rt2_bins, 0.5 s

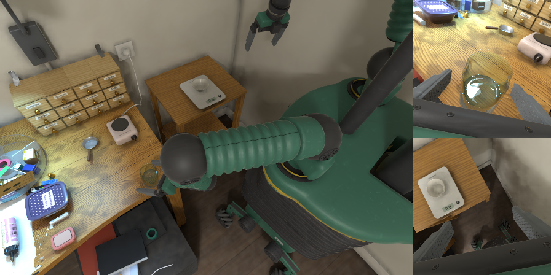R 480 -136 1045, 25 -11 -96, -39 -92 0, 110. L 425 498 784, 75 43 -50, 50 -87 0, 110. Base. Camera 6 598 1580, 42 -40 -82, -67 -74 2

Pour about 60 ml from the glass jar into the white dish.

0 128 128 128 128 128 128 0 131 129 127 128 128 128 93 128 128 128
